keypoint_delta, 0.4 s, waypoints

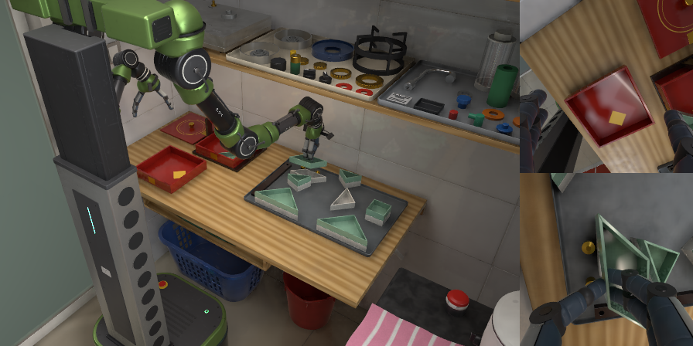R 199 1084 1598, -9 98 -15, -52 -17 -84, 0, tips 0 -7 144, 12 6 146, -12 6 146. L -446 931 1723, 0 100 0, 94 0 33, 126, tips 0 75 145, 12 -74 147, -12 -74 147. Base. Camera 1183, 0 59 81, 100 1 0

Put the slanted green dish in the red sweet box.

R427480523513501501539499487t500521488i500482490m500482490 L499500500501500499501501501 B500500500
